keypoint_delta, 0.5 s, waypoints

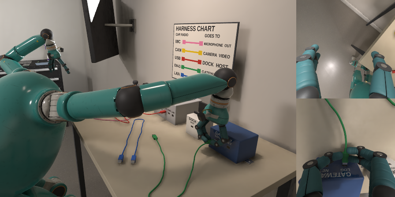R 215 384 664, -10 99 5, -58 -10 81, 8, tips 0 -15 129, 12 10 130, -12 12 131. L -578 267 1388, 12 97 23, 89 0 -46, 126, tips 0 75 145, 12 -74 147, -12 -74 147. Base. Camera 432, 0 31 95, 100 0 0

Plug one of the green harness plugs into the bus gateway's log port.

R510507507496499508506501494t500509494i500495497m500491495 L500500500 B500500500
